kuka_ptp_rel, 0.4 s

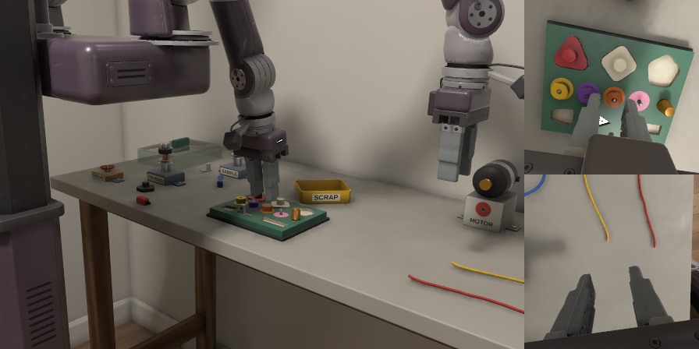R joints 56 58 -11 108 0 26 -145, 296 -543 159, 0 0 -100, -100 2 0, 40. L joints -66 57 22 81 -31 17 94, 269 -201 59, 17 -1 -99, -2 -100 1, 27. Torso joints 819. Base. Camera -479 -793 356, 75 60 -27, 63 -78 2

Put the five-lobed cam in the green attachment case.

R: PTP_REL {A1 0.08, A2 -0.02, A3 0.00, A4 0.03, A5 0.07, A6 -0.02, A7 -0.14}
L: PTP_REL {A1 6.62, A2 -7.47, A3 -0.02, A4 16.09, A5 25.98, A6 -9.99, A7 -29.79}
L: GRIP(33.0)
